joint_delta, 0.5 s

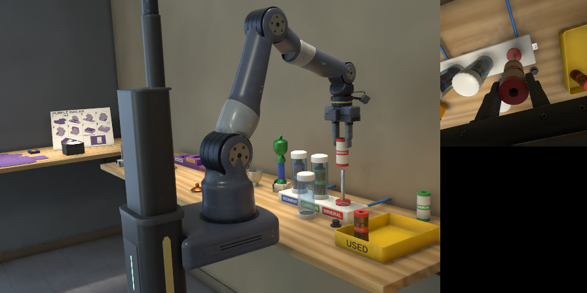R joints -3 30 80 0 70 2, 523 28 246, 0 1 -100, 2 -100 -1, 39. Torso joints 526. Base. Camera -588 -1045 503, 51 84 -16, 85 -52 -5

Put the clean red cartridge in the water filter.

R501535538500427498495 B500500500
